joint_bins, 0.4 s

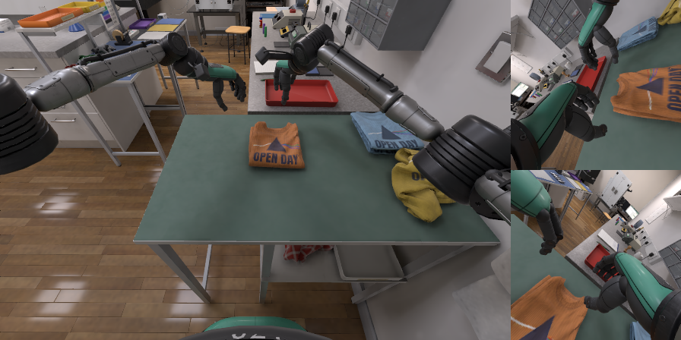R joints 76 19 -61 63 42 -61 31, 708 -81 1060, 17 3 -98, 97 17 17, 52, tips 15 14 124, 21 80 125, 4 81 125, -13 80 121, -27 82 109. L joints 91 24 -93 50 119 -45 -39, 684 69 1044, 12 -16 -98, -59 78 -20, 45, tips 15 -17 125, 21 -77 125, 4 -77 125, -12 -77 122, -28 -80 109. Torso joints 321. Base. Head 0 45. Camera 104 0 1376, 67 0 -74, 0 -100 0

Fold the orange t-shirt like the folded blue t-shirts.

117 120 156 129 110 117 116 139 128 128 128 128 128 128 128 128 128 128 128 128 128 128 128 104 128 186 133 70 109 142 120 128 128 128 128 128 128 128 128 128 128 128 128 128 128 128 114 128 128 128 128 128
